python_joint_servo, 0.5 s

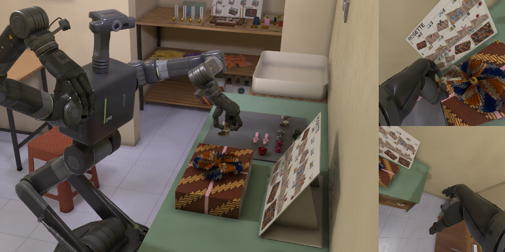R joints 19 125 28 74 120 -96 1, 353 -485 481, 0 0 -100, 100 0 0, 96, tips 15 -12 123, 21 106 124, 4 106 125, -13 107 122, -28 104 102. L joints 110 25 -83 100 66 -98 85, 542 70 198, -1 0 -100, -97 -25 0, 10, tips 18 -29 107, 18 -64 108, 7 -45 62, -10 -42 56, -22 -41 51. Torso joints 199. Base. Camera 1149 -1321 977, -43 78 -45, 87 49 1
right.servo_j([0.326, 2.174, 0.487, 1.288, 2.095, -1.669, 0.023])
right.gripper.move(0.096)
right.move_thumb(0.015, -0.012, 0.123)
right.move_index(0.021, 0.106, 0.124)
right.move_middle(0.004, 0.106, 0.125)
right.move_ring(-0.013, 0.107, 0.122)
right.move_little(-0.028, 0.104, 0.102)
left.servo_j([1.925, 0.438, -1.456, 1.738, 1.149, -1.714, 1.475])
left.gripper.move(0.010)
left.move_thumb(0.018, -0.029, 0.107)
left.move_index(0.018, -0.064, 0.108)
left.move_middle(0.007, -0.045, 0.062)
left.move_ring(-0.010, -0.042, 0.056)
left.move_little(-0.022, -0.041, 0.051)
torso.move(0.199)
base.move(0.000, 0.000, 0.000)

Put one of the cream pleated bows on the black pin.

right.servo_j([0.325, 2.176, 0.488, 1.291, 2.097, -1.668, 0.027])
left.servo_j([1.901, 0.247, -1.496, 1.622, 1.115, -1.703, 1.562])
left.gripper.move(0.000)
left.move_thumb(0.018, -0.034, 0.104)
left.move_index(0.019, -0.058, 0.106)
left.move_middle(0.007, -0.045, 0.063)
left.move_ring(-0.010, -0.042, 0.057)
left.move_little(-0.021, -0.041, 0.051)
